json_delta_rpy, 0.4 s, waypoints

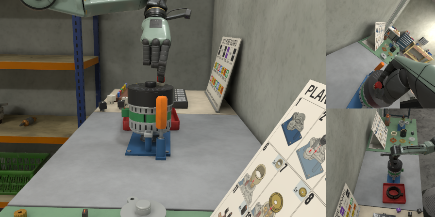R 640 -169 199, 0 0 -100, -49 -87 -1, 10, tips 18 35 148, 21 76 150, 8 53 80, -13 50 72. Base. Camera 237 -950 323, 45 86 -25, 89 -46 2

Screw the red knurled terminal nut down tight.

{"arm": {"position": {"x": 0.6, "y": -0.2, "z": -0.5}, "rotation": {"roll": -0.2, "pitch": 0.0, "yaw": 22.1}, "grip": 0.12, "thumb": {"thumb_x": 2.3, "thumb_y": -2.5, "thumb_z": 0.0}, "index": {"index_x": -1.0, "index_y": 2.7, "index_z": -0.1}, "middle": {"middle_x": 0.0, "middle_y": 0.0, "middle_z": 1.8}, "ring": {"ring_x": 0.0, "ring_y": -0.5, "ring_z": 1.6}}}
